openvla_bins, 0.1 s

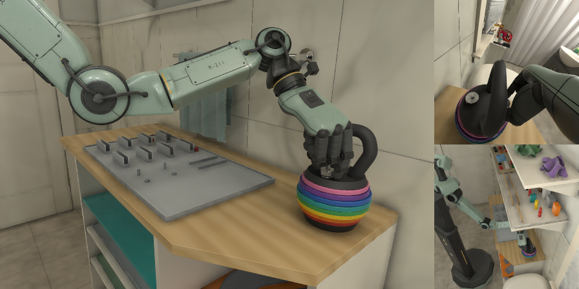R 220 43 588, 18 91 37, 42 27 -87, 15, tips 19 33 148, 20 80 150, 8 54 76, -13 52 67. Base. Camera 345, 1 -96 -29

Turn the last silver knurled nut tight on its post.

128 128 128 128 128 128 38 128 128 128 128 128 128 128 128 130 128 128 129 128 128 128
